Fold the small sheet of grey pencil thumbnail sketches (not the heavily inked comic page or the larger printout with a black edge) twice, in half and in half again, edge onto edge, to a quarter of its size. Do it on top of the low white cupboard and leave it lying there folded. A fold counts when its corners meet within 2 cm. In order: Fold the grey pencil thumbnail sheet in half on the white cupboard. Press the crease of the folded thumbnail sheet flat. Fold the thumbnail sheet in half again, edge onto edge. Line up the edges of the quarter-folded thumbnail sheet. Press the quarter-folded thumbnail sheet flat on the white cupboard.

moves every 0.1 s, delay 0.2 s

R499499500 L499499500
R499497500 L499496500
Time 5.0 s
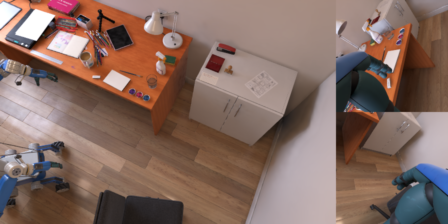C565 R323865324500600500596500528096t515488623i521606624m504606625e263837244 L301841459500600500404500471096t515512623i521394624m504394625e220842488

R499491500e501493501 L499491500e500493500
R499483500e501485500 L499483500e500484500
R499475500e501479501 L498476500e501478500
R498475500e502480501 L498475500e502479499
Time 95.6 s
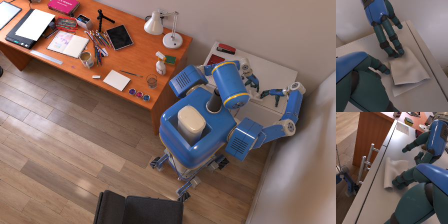C565 R679892449487596475422506563096t515488623i521606624m504608625e669837377 L649893475489595470402494519072t515513623i516394623m507456574e550862491

Li499508502
Rm500496501 Li499509502
Li499510502
Ri500498500m501496501 Li499510502
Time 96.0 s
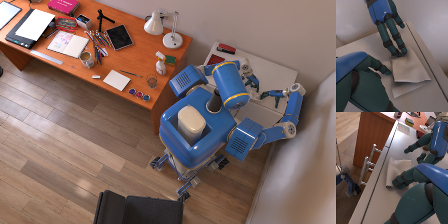C565 R679892447487596476422506563096t515488623i521607624m504609625e669838375 L649893475489595470402495519070t515513623i516399625m507456574e550862491

Ri500498501m501495502 Li499510502
Li499510502
Rm500495501 Li498510502
Ri500499500
Rm500495501
hold
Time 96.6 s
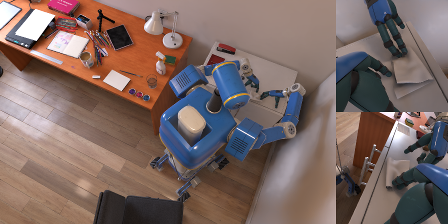C565 R679892447487596476422505563096t515488623i521605624m505607626e669838375 L649893475489595470402495519069t515513623i516402625m507456574e550862491

hold
R500501498i501503499m499496500
Ri501504498
Ri501505498
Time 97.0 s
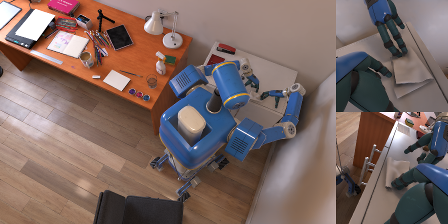C565 R678892447487596476422505563096t515488623i521602625m505605625e669838375 L649893474489595470402495519068t515513623i516402626m507456574e550862491

hold
Ri501506498m499498501
hold
Ri501506498
Ri500501499
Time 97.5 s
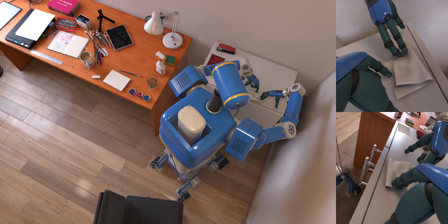C565 R679892447487596475422506563096t515488623i522607624m504606625e669838375 L649893474489595470402495519068t515513623i516402626m507456574e550862491

Ri499498500
Ri499498501m499498500
hold
hold
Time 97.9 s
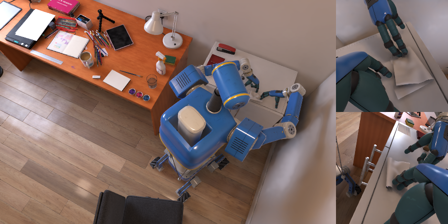C565 R679892447487596475422506563096t515488623i521607623m504606625e669838375 L649893474489595470402495519068t515513623i516403626m507456574e550862491

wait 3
Rm500498501
hold
Rm500499501
hold
hold
R500501502
R501500505
R501498506m499499500
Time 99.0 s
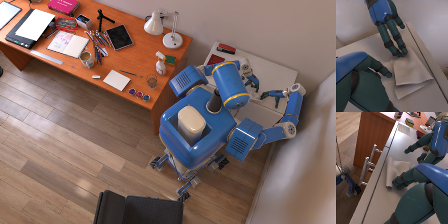C565 R679892447487596475422506563096t515488623i521606624m504606625e669838375 L649893474489595470402495519068t515513623i516403626m507456574e550862491

R501496506
R501493504 L497502501
R500489503 L497500502
R500482501m500501500 L497498502
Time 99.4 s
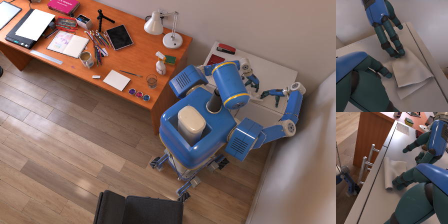C565 R679890449487596475422506563096t515488623i521606624m504605626e669837378 L649893475489595470402495519067t515513623i515404626m507456574e550862491

R500477500 L497496502i499504500
R501477498505503500500e507494486 L498492502
R503481496511506500500 L500487503i500496500
R506483492514507500500 L500481504i501488498
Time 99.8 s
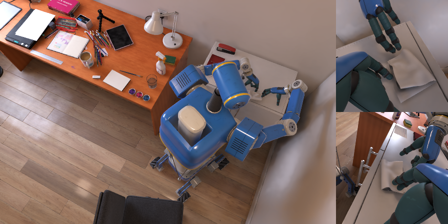C565 R680883450487596477423505564096t515488623i521606624m504606626e671834376 L648892476488595470402493519065t515513623i514409626m507456574e550861492

R508484491514507500500 L498476504i501488497
R510486491514508499500 L493475506i501491498
R512489491514508499500 L489477508
R514492491514507500500 L484480510
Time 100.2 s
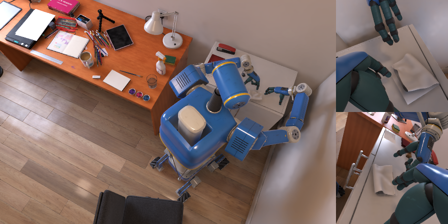C565 R683878448486599495429494570096t515488623i521606624m504606626e673837362 L648884477488595471402493519071t515513623i515397624m507456574e551858495

R513494491513507500500 L482484508500501500500
R508497494508505500500 L487491506
L494496502
R500499500501500500500
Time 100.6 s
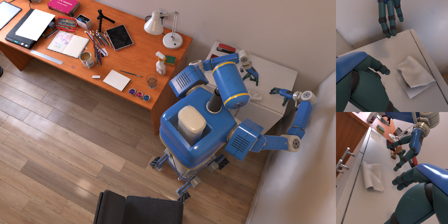C565 R688875446487598514437480575096t515488623i521606624m504606626e672840353 L642877481488595471402493519072t515513623i515394624m507456574e546856498

hold
hold
hold
hold
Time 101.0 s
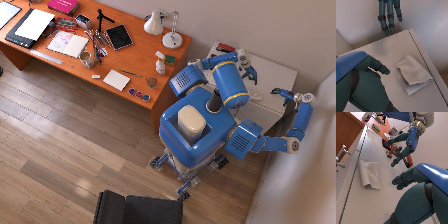C565 R689875446487598516437479575096t515488623i521606624m504606626e672841353 L641877481487595471402493520072t515513623i515394624m507456574e546856498

hold
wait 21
L488484503
L477469506
L471461508
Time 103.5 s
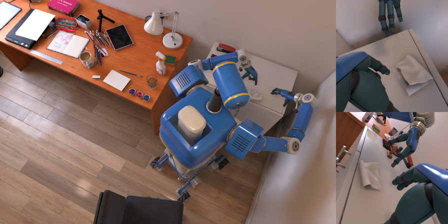C565 R689875446486598516437479575096t515488623i521606624m504606626e672841353 L640876481487595471402493520072t515513623i515394624m507456574e545856498

L473464507
L483477504
L493490501
hold
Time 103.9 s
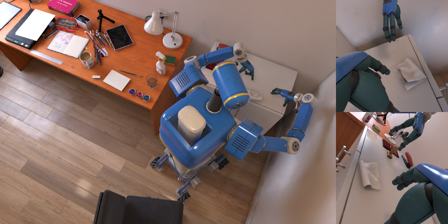C565 R689875446487598516437479575096t515488623i521606624m504606626e672841353 L630862484488595471402493520072t515513623i515394624m507456574e539852503

hold
hold
hold
hold
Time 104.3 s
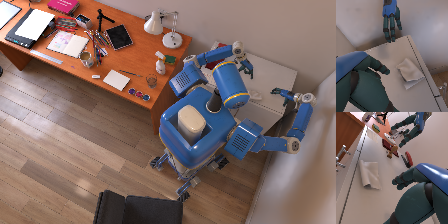C565 R689875446487598516437479575096t515488623i521606624m504606626e672841353 L630862484487595471402493520072t515513623i515394624m507456574e539851503

hold
hold
hold
hold
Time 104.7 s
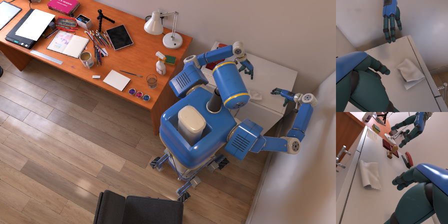C565 R689875446487598516437479575096t515488623i521606624m504606626e672841353 L630862484487595471402493520072t515513623i515394624m507456574e539851503

hold
hold
hold
hold
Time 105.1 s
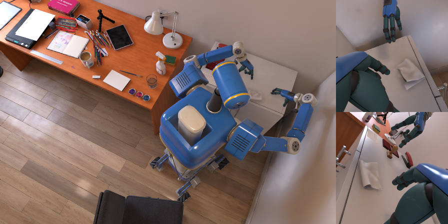C565 R689875446487598516437479575096t515488623i521606624m504606626e672841353 L630862484487595471402493520072t515513623i515394624m507456574e539851503

done
